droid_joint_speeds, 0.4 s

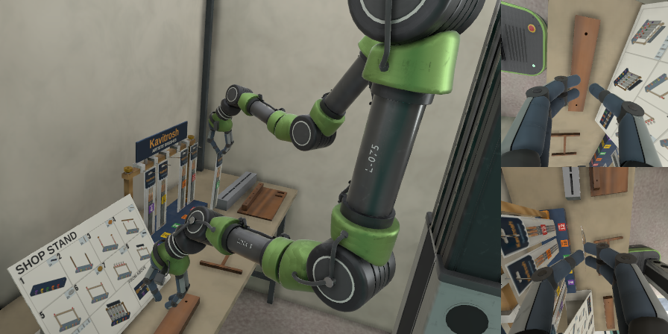R joints 32 25 76 15 -63 143, 610 -538 328, 0 -16 -99, -100 -1 0, 0, tips 0 -8 145, 12 7 146, -12 7 147. L joints -26 -5 86 -33 -45 -130, 476 80 163, 10 0 -99, 99 13 10, 13, tips 0 16 145, 12 -14 147, -12 -14 147. Torso joints 823. Base. Camera 104 728 794, 27 -89 -36, -94 -32 10

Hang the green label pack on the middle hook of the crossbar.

[-0.41, -0.07, 0.16, -0.18, 0.01, 0.32, 1.00, 0.000, 0.000, 0.000, 0.000, 0.000, 0.000, 0.000, 0.000, 0.000, 0.00, 0.00, 0.00, 0.00, 0.00, 0.00, 0.89, 0.000, 0.000, 0.000, 0.000, 0.000, 0.000, 0.000, 0.000, 0.000, 0.000, 0.000, 0.000, 0.000]
